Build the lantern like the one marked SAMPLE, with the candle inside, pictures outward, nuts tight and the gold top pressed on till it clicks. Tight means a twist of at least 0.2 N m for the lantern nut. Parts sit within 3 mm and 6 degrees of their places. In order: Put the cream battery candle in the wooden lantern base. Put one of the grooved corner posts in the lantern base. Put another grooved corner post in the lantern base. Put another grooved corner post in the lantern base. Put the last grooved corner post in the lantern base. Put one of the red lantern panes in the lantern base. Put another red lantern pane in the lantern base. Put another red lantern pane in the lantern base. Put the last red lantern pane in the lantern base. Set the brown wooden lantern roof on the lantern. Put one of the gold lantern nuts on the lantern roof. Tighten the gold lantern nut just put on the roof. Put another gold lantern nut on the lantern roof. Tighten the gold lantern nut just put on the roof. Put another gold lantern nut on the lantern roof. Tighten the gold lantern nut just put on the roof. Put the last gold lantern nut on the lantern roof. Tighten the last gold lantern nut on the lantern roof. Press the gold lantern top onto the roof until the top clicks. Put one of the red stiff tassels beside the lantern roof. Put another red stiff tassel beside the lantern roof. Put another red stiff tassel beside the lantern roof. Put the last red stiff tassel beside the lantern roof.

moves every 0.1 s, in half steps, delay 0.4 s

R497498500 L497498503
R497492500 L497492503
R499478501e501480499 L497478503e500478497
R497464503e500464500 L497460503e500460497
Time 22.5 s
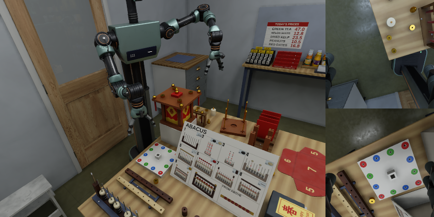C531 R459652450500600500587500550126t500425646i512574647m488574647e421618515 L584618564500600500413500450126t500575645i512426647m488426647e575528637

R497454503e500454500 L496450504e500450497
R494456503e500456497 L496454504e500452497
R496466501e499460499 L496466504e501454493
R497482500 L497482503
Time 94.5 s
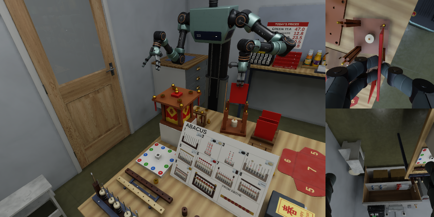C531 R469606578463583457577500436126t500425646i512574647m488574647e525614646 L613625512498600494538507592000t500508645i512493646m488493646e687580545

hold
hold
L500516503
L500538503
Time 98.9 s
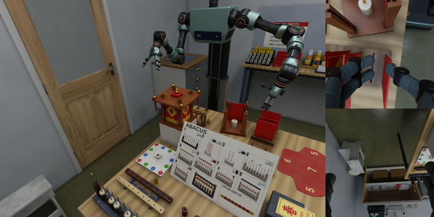C531 R469606578463583457577500436126t500425646i512574647m488574647e525614646 L651654486474595515559503581015t500517645i512484646m488485647e695564544

hold
hold
hold
hold
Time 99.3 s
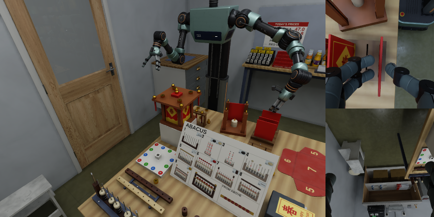C531 R469606578463583457577500436126t500425646i512574647m488574647e525614646 L658657485471594520562502578015t500517645i512484646m488485647e693570545

L501512504501500499500
L501526504503500497500t500497500i500504500m500504500
L499532504t500496500m500505500
L497526503501500499500i500504500m500505500
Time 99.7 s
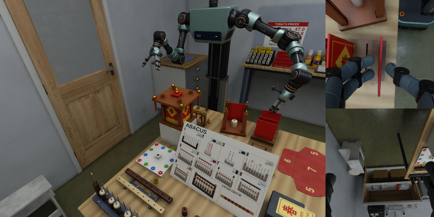C531 R469606578463583457577500436126t500425646i512574647m488574647e525614646 L658657485472594520562502578015t500517645i512484646m488485647e693571545

L499516504t500496500i500505500m500505500
Lt500496500m500505500
Lt500496500i500505500m500505500
Lt500498500i500505500m500502500
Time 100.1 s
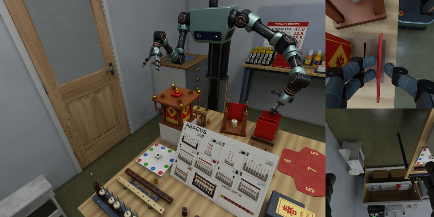C531 R469606578463583457577500436126t500425646i512574647m488574647e525614646 L658663485473594521562500578008t500513645i512488646m488489647e688579545

Lt500499500i500501500m500502499
Lt500492496i500505497m500507496
Lt500484492i500511495m500513494
Lt500479489i500515493m500517492
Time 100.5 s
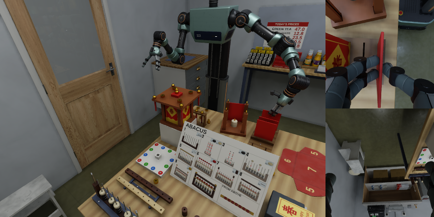C531 R469606578463582457577500436126t500425646i512574647m488574647e525614646 L658664485473594522562500578002t500511646i512492647m488492647e688580545

L500496503i500514493
hold
Li500514493
hold
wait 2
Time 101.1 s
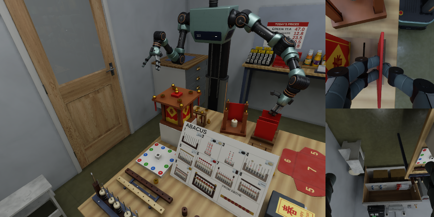C531 R469606578463583457577500436126t500425646i512574647m488574647e525614646 L658664485473594521562500578000t500509645i512494646m488493646e688580545

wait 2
L499480504
L499464504
L496456504499496499500
L486460506499490499500
L462460507499476496500
L436462510499462496500
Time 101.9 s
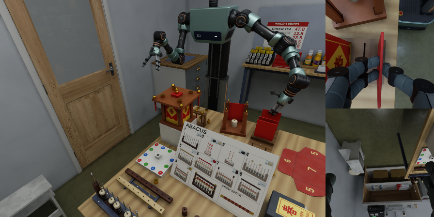C531 R469606578463583457577500436126t500425646i512574647m488574647e525614646 L658662485473594521562500578000t500509645i512494646m488493646e688579545

L412460514500448494500
L401460517500440494500
L401458517500438494500
L402456518499436496500
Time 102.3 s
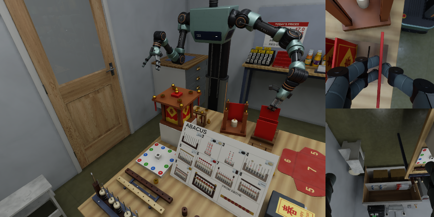C531 R469606578463582457577500436126t500425646i512574647m488574647e525614646 L652654485473595517553499585000t500509645i512494646m488494646e693569544

L409452517496434499500
L415450520496432501500
L425450521494432503500
L436448527492432503500
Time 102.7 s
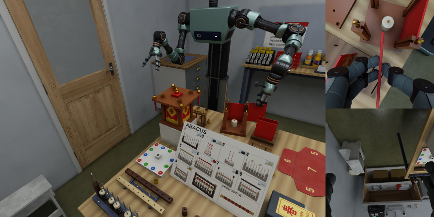C531 R469606578463583457577500436126t500425646i512574647m488574647e525614646 L630645488473596504508498600000t500509645i512494646m488494647e695562542

L443446534492432503500
L450448538492436503500
L453456538493442501500
L456458538494446503500
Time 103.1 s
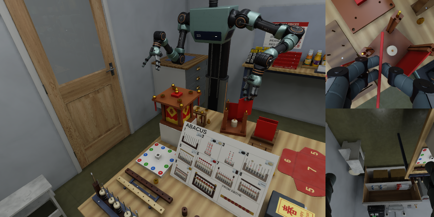C531 R469606578463583457577500436126t500425646i512574647m488574647e525614646 L615637491474596488466502594000t500509645i512494646m488494647e694564542

L456462538496450501500
L457470537497454500500
L456478538499458501500
L467492530500470500500
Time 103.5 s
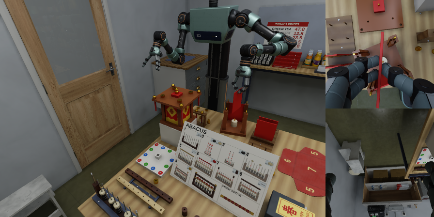C531 R469606578463583457577500436126t500425646i512574647m488574647e525614646 L605627497481594473429506570000t500509645i512493646m488494647e689578546

L480504520500482500500
L493506510
L501502504500498500500
hold
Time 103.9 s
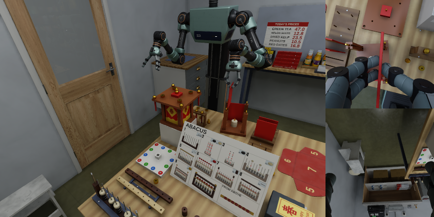C531 R469606578463583457577500436126t500425646i512574647m488574647e526614646 L596621504489594466410506544000t500509645i512493646m488494647e664606556

hold
hold
hold
L501498501499498499500
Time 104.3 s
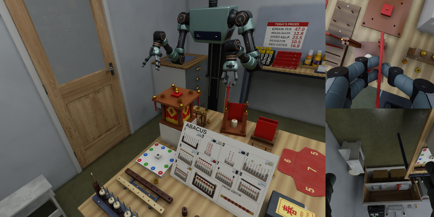C531 R469606578463582457577500436126t500425646i512574647m488574647e526614646 L594622506491594466408506539000t500509645i512493646m488494647e654612562

L503502500499496499500
L503506500501496499500
L501508501
L500508500
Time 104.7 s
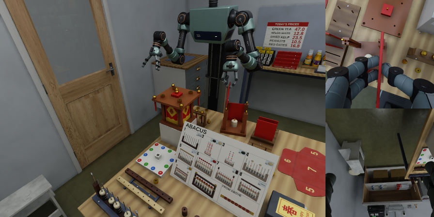C531 R469606578463583457577500436126t500425646i512574647m488574647e525614646 L594622506492594466408506539000t500509645i512493646m488494647e654612562

L501508501
L501508501
L503508503
L501506504
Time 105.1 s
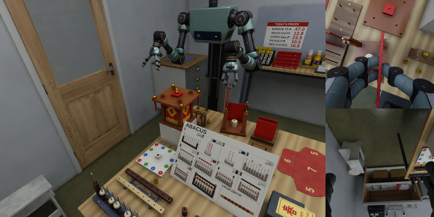C531 R469606578463583457577500436126t500425646i512574647m488574647e525614646 L594624505493594466407506537000t500509645i512493646m488494647e653612563

hold
hold
hold
hold
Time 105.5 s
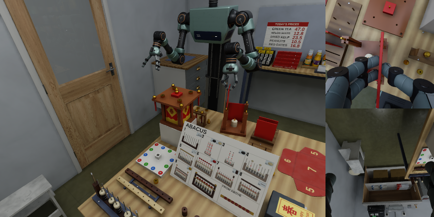C531 R469606578463583457577500436126t500425646i512574647m488574647e525614646 L594626505493594467407506537000t500509645i512493646m488494647e653613564

hold
L501498501
hold
L501498501
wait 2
L501516501
L501538501
L501566504
L501586504
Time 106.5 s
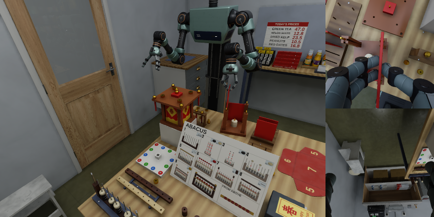C531 R469606578463583457577500436126t500425646i512574647m488574647e525614646 L594627505493594466407506537000t500509645i512493646m488494647e653613564

L501596504
L501592501
L501574501
L501556501
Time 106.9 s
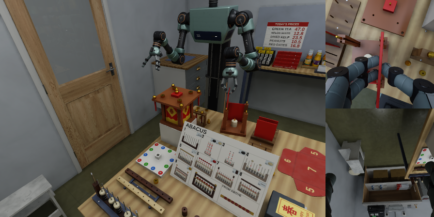C531 R469606578463583457577500436126t500425646i512574647m488574647e525614646 L594634505493594467407506537000t500509645i512493646m488494647e654614569

L500538503
L501524504
L503514503
L501512501
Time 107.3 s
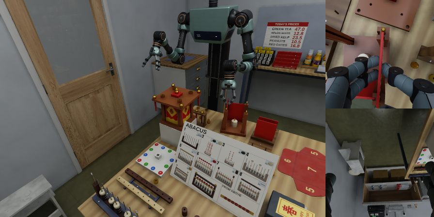C531 R469606578463583457577500436126t500425646i512574647m488574647e525614646 L594653505493594467407507537000t500509645i512493646m488494647e654616578

L500508503
hold
hold
L501500501
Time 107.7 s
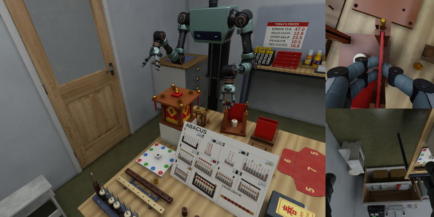C531 R469606578463583457577500436126t500425646i512574647m488574647e525614646 L594660505493594466407506537000t500509645i512493646m488494647e654617581

Lt500486493i500511495m500512495
Lt500495498i500504498m500504498
L501498501t500501500i500499500m500499500
Lt500502500i500498500m500498500
Lt500503500i500497500m500497500
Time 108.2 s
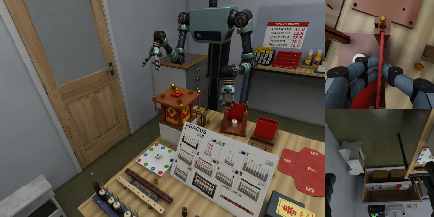C531 R469606578463583457577500436126t500425646i512574647m488574647e525614646 L594661505493594466407507537000t500509645i512493646m488493647e653617581

Lt500504500i500496500m500496500
Lt500505500i500495500m500494500
Lt500503500m500496500
L500488503
L500472503
L503460497500496500500t500501500i500498500m500498499
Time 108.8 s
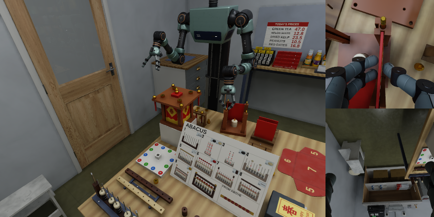C531 R469606578463583457577500436126t500425646i512574647m488574647e525614646 L594661505493594467407506537007t500513645i512489646m488489647e653617581

L511460489501490499500
L524462470504478499500m500499500
L541466448510462499500
L560464424514444500500
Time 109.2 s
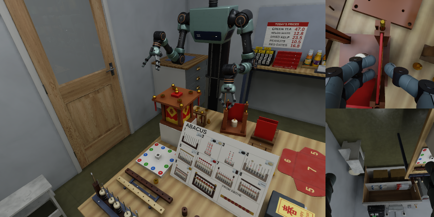C531 R469606578463582457577500436126t500425646i512574647m488574647e525614646 L594657505493594466407506536013t500516645i512486646m488486647e654617580

L571464410518432501500
L581470403520426503500
L586486403520422506500
L589506411518424510500
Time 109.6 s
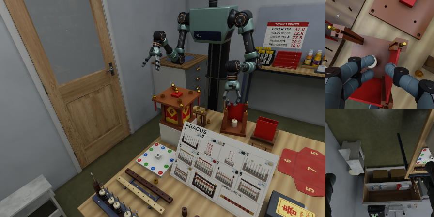C531 R469606578464582457577500436126t500425646i512574647m488574647e525614646 L600650497500595470402506518015t500516645i512484646m488485647e656614570

L591524421517428511500
L586532431513432510500
L575534442510442510500
L557530458506456508500
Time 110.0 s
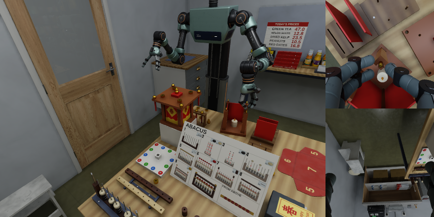C531 R469606578463583457577500436126t500425646i512574647m488574647e525614646 L618646477509599488406504465015t500516645i512484646m488485647e662601548

L534526477503474506500
L517520492501486501500
L507510499
hold
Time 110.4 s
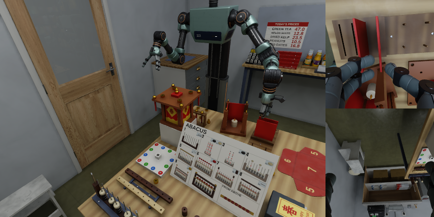C531 R469606578463582457577500436126t500425646i512574647m488574647e525614646 L635653463503600501431503428015t500516645i512484646m488485647e662592538

hold
hold
hold
hold
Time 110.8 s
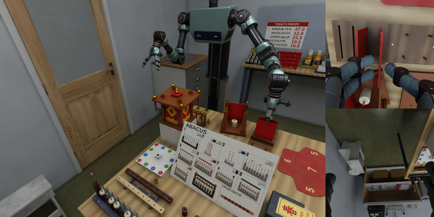C531 R469606578463583457577500436126t500425646i512574647m488574647e525614646 L638657460502600502438503421015t500516645i512484646m488485647e660591535

L499496504
hold
L499496504
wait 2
L499512504497500503500
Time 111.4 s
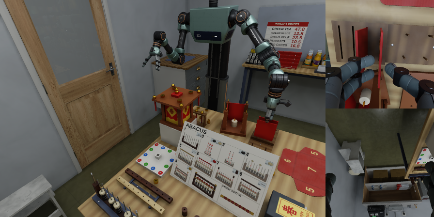C531 R469606578463583457577500436126t500425646i512574647m488574647e525614646 L638657460502600502438503422015t500516645i512484646m488485647e661591535

L499526504496500504500t500497500i500504500m500504500
L501532504t500496500m500505500
L500528503i500505500m500505500
L500514503t500496500i500505500m500505500
Lt500496500i500505500m500505500
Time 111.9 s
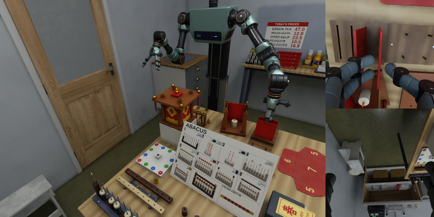C531 R469606578463583457577500436126t500425646i512574647m488574647e525614646 L638659461501600501438501422015t500516645i512484646m488485647e661591536

Lt500496501i500505500m500505500
Lt500501501i500505500m500502500
L500498503t500496498i500503498m500504498
Lt500488493i500508495m500509495
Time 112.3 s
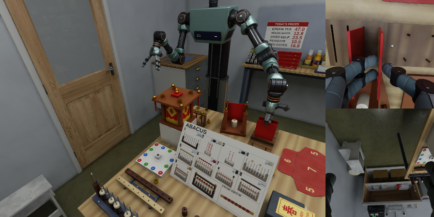C531 R469606578463583457577500436126t500425646i512574647m488574647e525614646 L638664460500600500438500422004t500511645i512490647m488491647e659593536

L500488503t500480489i500513493m500514493
L500466503t500480489i500514493m500515492
L496446510500508500500m500515493
L491434520500520500500
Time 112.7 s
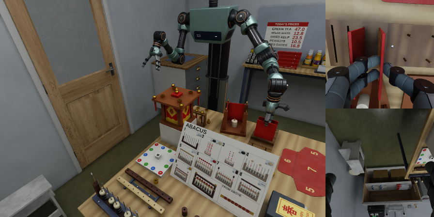C531 R469606578463582457577500436126t500425646i512574647m488574647e525614646 L638664461500600500438500422001t500511646i512493646m488493647e659593536

L482426538501540499500
L469414557501562499500
L460406573503580497500
L462402583503590494500
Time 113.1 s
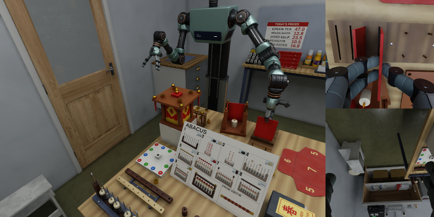C531 R469606578463583457577500436126t500425646i512574647m488574647e525614646 L637657461500600500435500424000t500509644i512493646m488493646e662592537

L464404586503590494500
L472410585503588494500
L473428575503578494500
L472448559501564499500
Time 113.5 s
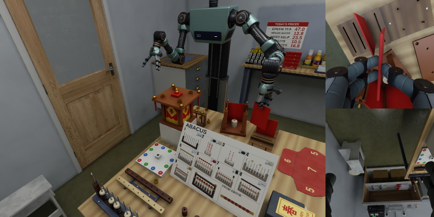C531 R469606578463583457577500436126t500425646i512574647m488574647e525614646 L631639473502600500408502462000t500509644i512493646m488493646e672588539

L474472542501546501500
L482494527501530501500
L489506514501516501500
hold
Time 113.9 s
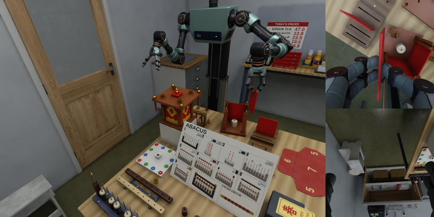C531 R469606578463582457577500436126t500425646i512574647m488574647e525614646 L623622490506600498403507525000t500509644i512493646m488493646e681580539

hold
hold
L501498504
L501504504499500496500
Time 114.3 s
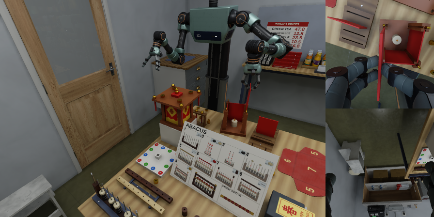C531 R469606578463583457577500436126t500425646i512574647m488574647e525614646 L621622493506600498408506539000t500509644i512493646m488493646e680582540

L501508504
L500508503500500497500
L500506503
L500506503
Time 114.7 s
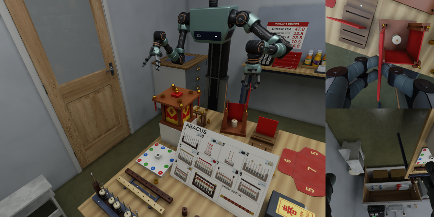C531 R469606578463582457577500436126t500425646i512574647m488574647e525614646 L621622493506600498408506539000t500509644i512493646m488493646e681582540

L501506504
L501508504
hold
L500500503
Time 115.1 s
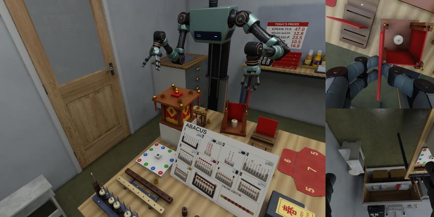C531 R469606578463583457577500436126t500425646i512574647m488574647e525614646 L621625493508600498408508539000t500509644i512493646m488493646e678585541

L500498503
hold
hold
L501516504
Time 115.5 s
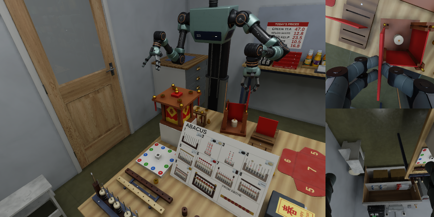C531 R469606578463583457577500436126t500425646i512574647m488574647e525614646 L621626493508600498408508539000t500509644i512493646m488493646e678586542

L501538504
L501566504
L500584503
L500594503
L500592503
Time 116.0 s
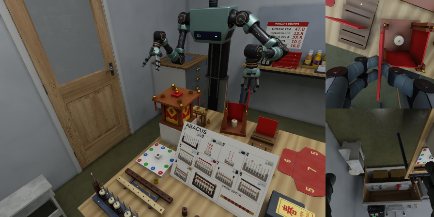C531 R469606578463583457577500436126t500425646i512574647m488574647e525614646 L621629493508600498408508539000t500509644i512493646m488493646e678587542

L500574503
L500556503
L500534503
L499522504
